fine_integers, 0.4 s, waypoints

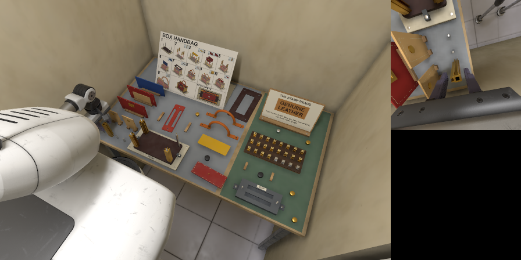R 503 399 90, 0 0 -100, -100 3 0, 38. Base. Camera 142 -304 1007, 47 27 -84, 44 -89 -4
50283,39863,9037,-21833,22572,-33,3825,0,0,0

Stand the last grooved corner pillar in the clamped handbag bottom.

50299,39858,8692,-21827,22565,-30,25,-24,13,0
